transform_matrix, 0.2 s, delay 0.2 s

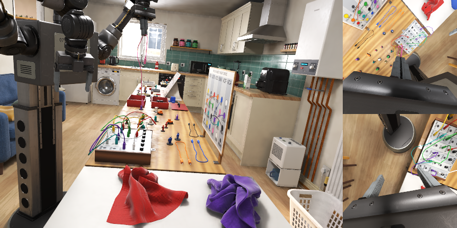R 396 -257 1081, -25 14 -96, 50 87 0, 90. L 422 157 1319, 22 -14 -97, -52 -85 0, 2. Base. Camera 1029 -865 1215, -37 90 -23, 91 40 10
right matrix: -0.831 0.497 -0.250 0.396 0.476 0.868 0.143 -0.257 0.288 -0.001 -0.958 1.081; gripper: 0.090
left matrix: 0.822 -0.525 0.222 0.422 -0.506 -0.851 -0.137 0.157 0.261 0.000 -0.965 1.319; gripper: 0.002
base: 0.000 0.000 0.000

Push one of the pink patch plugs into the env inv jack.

right matrix: -0.830 0.499 -0.251 0.396 0.478 0.867 0.144 -0.257 0.289 -0.001 -0.957 1.081
left gripper: 0.000
base: 0.007 0.000 0.000
